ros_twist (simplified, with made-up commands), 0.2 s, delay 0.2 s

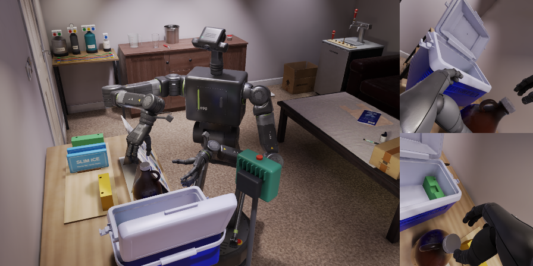R 515 -168 1068, 0 0 -100, 95 -32 0, 56, tips 15 11 125, 23 82 125, 7 83 125, -10 40 66, -21 39 59. L 435 -48 973, 59 -80 -11, -81 -59 0, 96, tips 15 24 116, 21 -118 117, 4 -118 118, -12 -119 114, -28 -114 95. Base. Camera 1522 404 1817, -83 -27 -49, -31 95 0

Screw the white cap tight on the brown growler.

right_twist: {linear: {x: -0.010, y: 0.010, z: -0.021}, angular: {x: 0.00, y: 0.00, z: 0.00}}
right_gripper: {position: 0.058}
right_thumb: {thumb_x: 0.000, thumb_y: -0.005, thumb_z: 0.000}
right_index: {index_x: 0.000, index_y: 0.009, index_z: 0.000}
right_middle: {middle_x: 0.000, middle_y: 0.005, middle_z: 0.000}
right_ring: {ring_x: 0.000, ring_y: 0.000, ring_z: 0.000}
right_little: {little_x: 0.000, little_y: 0.000, little_z: 0.000}
left_twist: {linear: {x: 0.000, y: 0.000, z: 0.000}, angular: {x: 0.00, y: 0.00, z: 0.00}}
left_gripper: {position: 0.096}
left_thumb: {thumb_x: 0.000, thumb_y: 0.000, thumb_z: 0.000}
left_index: {index_x: 0.000, index_y: 0.000, index_z: 0.000}
left_middle: {middle_x: 0.000, middle_y: 0.000, middle_z: 0.000}
left_ring: {ring_x: 0.000, ring_y: 0.000, ring_z: 0.000}
left_little: {little_x: 0.000, little_y: 0.000, little_z: 0.000}
cmd_vel: {linear: {x: 0.000, y: 0.000}, angular: {z: 0.00}}
